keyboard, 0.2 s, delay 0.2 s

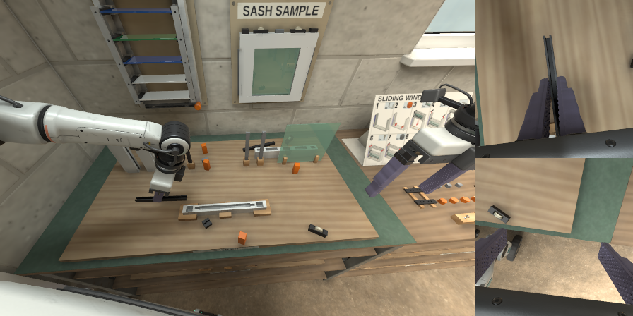R 389 339 227, 0 100 0, 100 0 7, 128. L -251 470 287, -44 90 -2, -4 0 100, 11. Base. Head 10 46. Camera 570, 0 72 70, 100 0 0

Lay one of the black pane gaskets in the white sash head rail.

L> d53 s2 x10
